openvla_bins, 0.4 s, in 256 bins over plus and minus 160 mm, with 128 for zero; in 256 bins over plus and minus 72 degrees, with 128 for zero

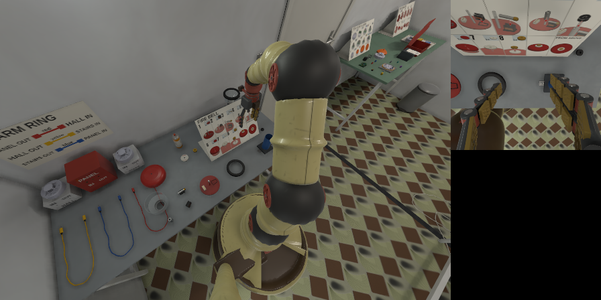R 126 -166 883, 1 52 85, 79 -53 31, 85. Base. Camera 933, 0 -53 -85

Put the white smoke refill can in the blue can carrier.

55 115 112 128 120 115 164 128 128 128
